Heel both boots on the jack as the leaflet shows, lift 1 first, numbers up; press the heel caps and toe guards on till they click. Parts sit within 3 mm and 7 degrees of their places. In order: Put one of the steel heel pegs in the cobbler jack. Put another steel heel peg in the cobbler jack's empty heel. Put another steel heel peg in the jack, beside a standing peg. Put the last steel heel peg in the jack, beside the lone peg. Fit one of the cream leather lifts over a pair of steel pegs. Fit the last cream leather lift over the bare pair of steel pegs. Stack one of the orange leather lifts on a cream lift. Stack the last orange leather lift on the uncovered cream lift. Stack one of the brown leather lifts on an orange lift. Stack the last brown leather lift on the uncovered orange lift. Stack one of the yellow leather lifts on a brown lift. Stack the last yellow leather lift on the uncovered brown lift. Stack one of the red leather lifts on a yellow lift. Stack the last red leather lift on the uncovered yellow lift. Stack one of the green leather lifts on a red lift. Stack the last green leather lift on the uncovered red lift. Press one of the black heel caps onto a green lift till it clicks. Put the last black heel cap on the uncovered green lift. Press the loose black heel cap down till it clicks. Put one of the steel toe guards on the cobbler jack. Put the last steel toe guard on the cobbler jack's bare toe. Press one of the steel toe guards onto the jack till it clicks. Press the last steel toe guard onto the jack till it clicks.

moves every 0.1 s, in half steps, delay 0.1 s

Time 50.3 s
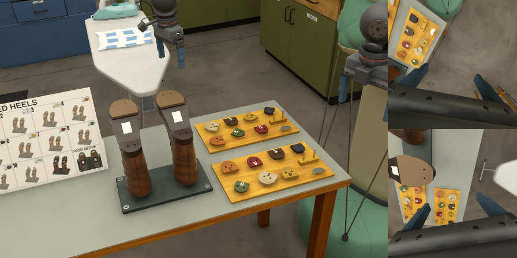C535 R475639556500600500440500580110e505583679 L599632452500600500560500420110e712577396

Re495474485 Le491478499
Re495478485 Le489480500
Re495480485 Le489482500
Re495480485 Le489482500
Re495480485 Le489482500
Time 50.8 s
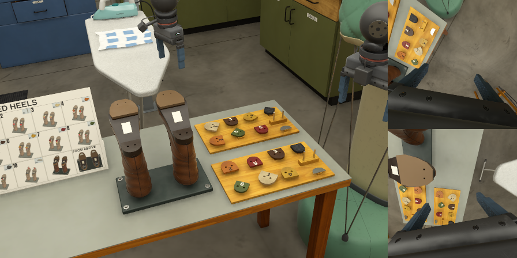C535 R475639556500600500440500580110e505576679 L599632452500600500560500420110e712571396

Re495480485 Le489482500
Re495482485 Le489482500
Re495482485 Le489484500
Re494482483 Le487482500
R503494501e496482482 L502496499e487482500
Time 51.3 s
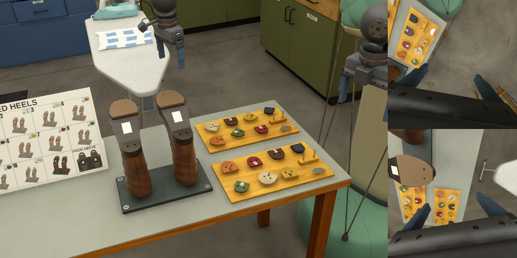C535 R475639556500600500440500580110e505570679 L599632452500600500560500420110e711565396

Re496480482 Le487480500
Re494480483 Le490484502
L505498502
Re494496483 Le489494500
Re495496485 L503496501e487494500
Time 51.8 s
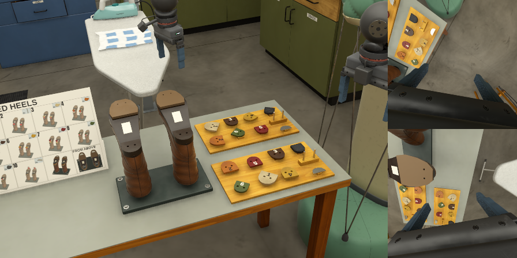C535 R475639556500600500440500580110e505564678 L599632453500600500560500420110e711561396

Le487496500
hold
hold
hold
hold
hold
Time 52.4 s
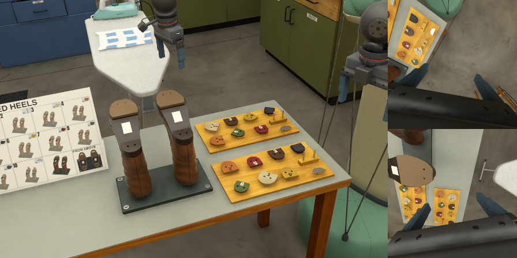C535 R475639556500600500440500580110e505563678 L599631452500600500560500420110e711559396

R512496504500498500500 L502498510
R525496510500494500500 L498500524
R554500525500486500500 L488506555
R583502540500478500500 L480512586
R606504551500470500500 L474516611e393518503
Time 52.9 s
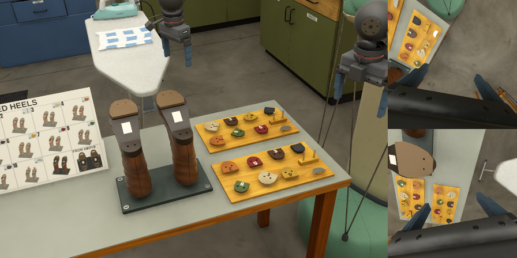C535 R483639559500600500435500576110e506563681 L597633460500600500560500420110e706560396

R613504555500468500500 L472518623
R616504556500468500500e523498547 L470518623
R620504555500466500500e524496542 L470518628
R619504553499466498500e524498536 L472518623
R623506553501466497500 L472520623
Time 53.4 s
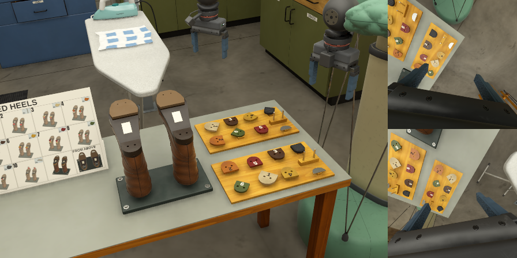C535 R512641573499600500416500554110e514562696 L589638492500600500560500420110e677566399

R619504553502468499500 L475520618
R616504551500468500500 L476516615
R607504549500470500500 L480512597
R589502540500476500500 L485510571
R558500524502484499500 L494504536
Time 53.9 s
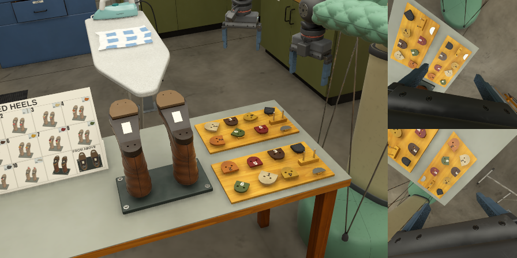C535 R541643587499600500404499528110e521563708 L582643520501600500560499420110e645576411

R527498509 L500500511
R511498500 L502498499
hold
hold
R503496501
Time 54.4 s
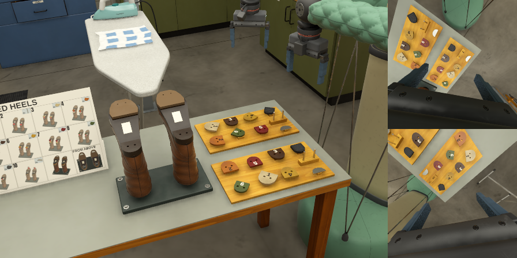C535 R546643589500600500403500523110e522563709 L581643523500600500560500420110e641577413

hold
hold
R504496499 L506496500
R506494498
L506496498
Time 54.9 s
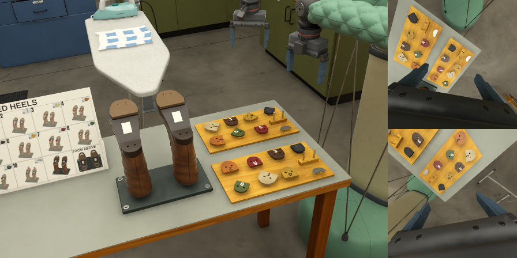C535 R546643589500600500403500523110e523563710 L581643524500600500560500420110e641577413

hold
hold
hold
L507496485
L510504464500500500460
L516544439500502500460
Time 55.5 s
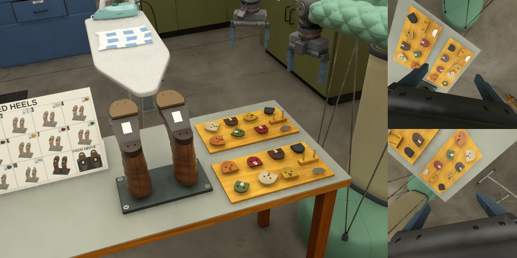C535 R546643589500600500403500523110e523563709 L582643522500600500560500420110e642577413

L518588426500504500460
L515616441500504500460e553546487
Re497494497 L509624473500504500460e522554503
L504626494500506500500
L501626502499506503500
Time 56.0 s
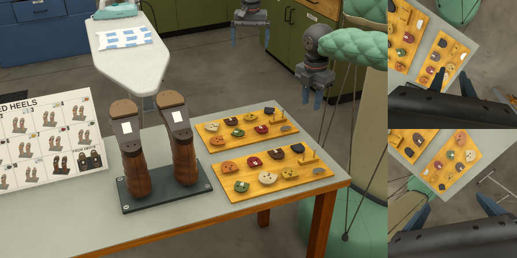C535 R546643588500600500403500523110e523563710 L584666509501600500557500418026e655585408

L501622502499504503500
L504614501501504502500
L504586499501504502500
L506556498
L503524501
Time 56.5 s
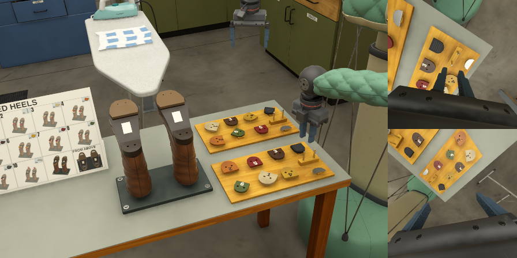C535 R546643589500600500403500523110e522562709 L584696509500600500554500416026e657601413

L503506501
L500498500
hold
hold
hold
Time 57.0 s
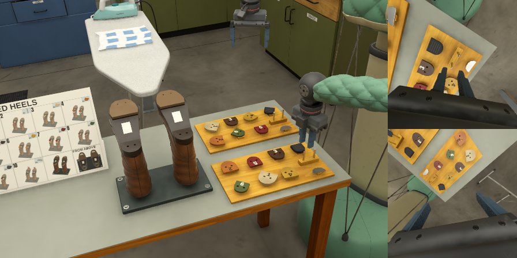C535 R546643589500600500403500523110e522562709 L584699509500600500553500415026e657603414

hold
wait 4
L503500501
L502506499
L502516499
L502526499
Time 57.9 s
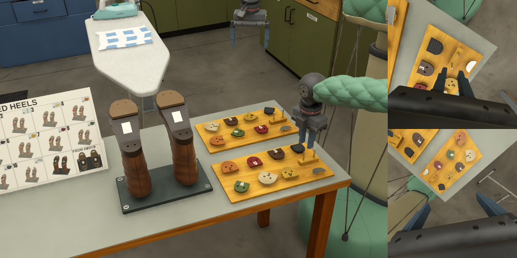C535 R546643589500600500403500523110e522562709 L584700509500600500553500415026e657603414

L503534501
L503538501
L504534501
L504526501
L502514499
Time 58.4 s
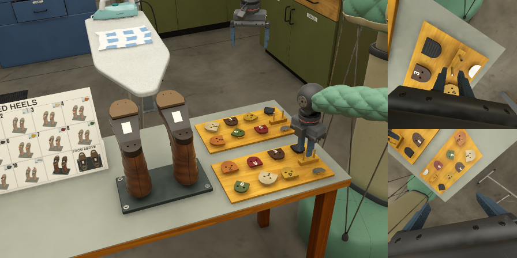C535 R546643589500600500403500523110e522562709 L584709509500600500553500415026e656607416

L502506499
hold
hold
L504498499500500500474
hold
hold
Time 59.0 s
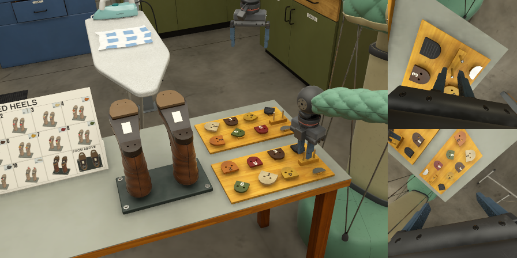C535 R546643589500600500403500523110e522562709 L584711509500600500553500415026e656609417

hold
hold
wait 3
R507494495500502500500 L503492501
R515498488499506498460 L503482501
R534528475500514500460 L502458499
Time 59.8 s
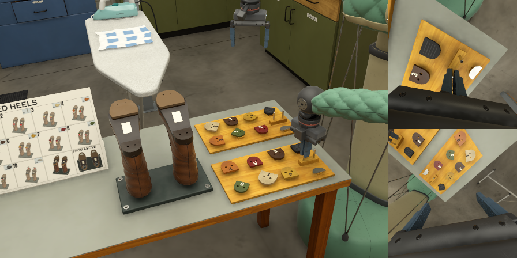C535 R546643588500600500403500524110e522563709 L584711509500600500553500415005e657608417

R557564462500524500460 L499434498
R580590452500534500460 L486412497e480450486
R587600447500540500460 L468398494
R580608450498542501460 L442388491
R561606463498542501500e485588418 L421390486499500498500
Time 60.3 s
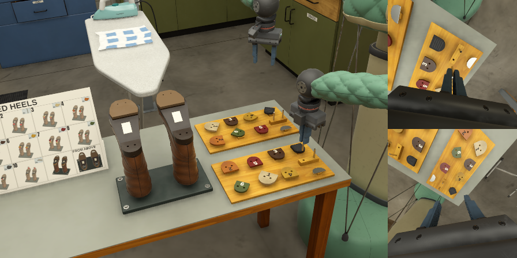C535 R561660579500600501411500546045e513576690 L581693508499600500553500415005e654599413

R537606480498542501500e500574447 L405388485
R520606491500542500500 L398386482
R508602499500540500500 L398388482
R504594501498538501500 L395390481
R503570501498528501500 L398394482
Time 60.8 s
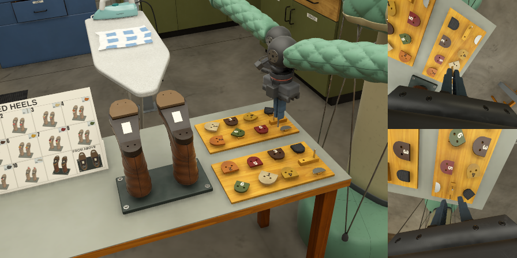C535 R570688573501600501435500576026e513596678 L556665504501600500553500415005e641582414

R504546499500520500500 L395396481
R501520497 L397418480
R502506499 L397444480
L397470480
L398486482
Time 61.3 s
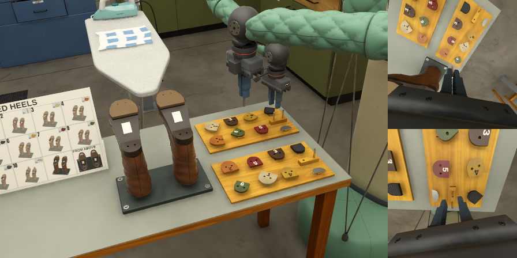C535 R569700573501600500447500585026e515603678 L528643499501600500553500415005e626570421

L395494481
L397496480
L395496481
L400498481
L407498483
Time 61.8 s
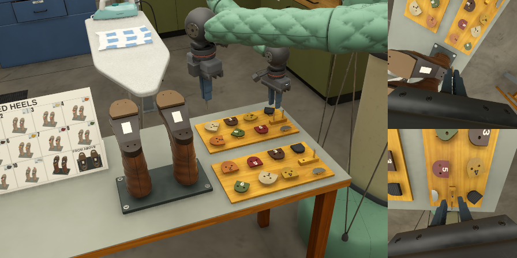C535 R569700573501600500447500585026e515603678 L501641494501600500553500415005e611570433

L418498485
L447498489
L470498494
L490498495
hold
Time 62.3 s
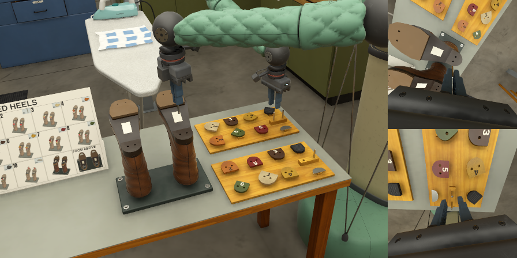C535 R569700573501600500447500585026e515603678 L482641491501600500553500415005e600569444

hold
hold
hold
hold
hold
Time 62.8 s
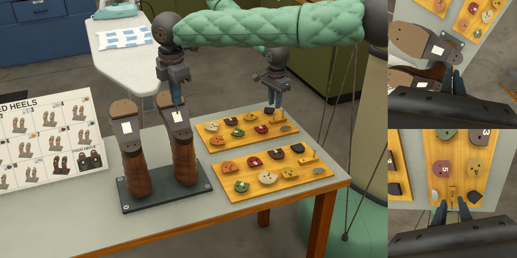C535 R570700573501600500447500585026e515603678 L482641491500600500553500415005e600569445

hold
hold
hold
L504496499
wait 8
R503502501 L504502499
R504506501 L503510497
R504516501 L504526494
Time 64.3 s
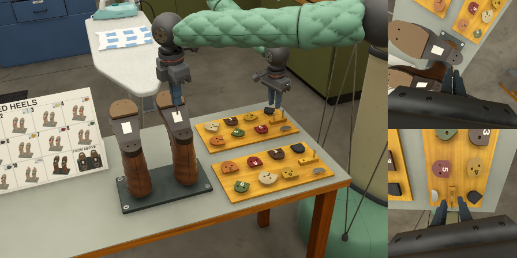C535 R570700573501600500447500585026e515603678 L482642491500600500553500415005e600570445

R504524501 L505542492
R503532501 L506554494
R502536499 L505556496
R502534499 L504548499
R504526499e498508488 L504534499
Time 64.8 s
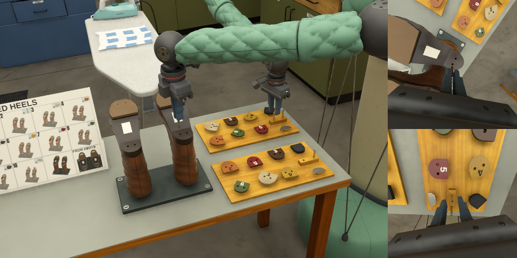C535 R570708573501600500447500585026e516606677 L482655489501600500553500415005e600576446

R504514501499502503500e497502491 L504520501
Re498500494 L504514501
R504498501500500500500 L504510499
R502498499 L504516499
L502514499
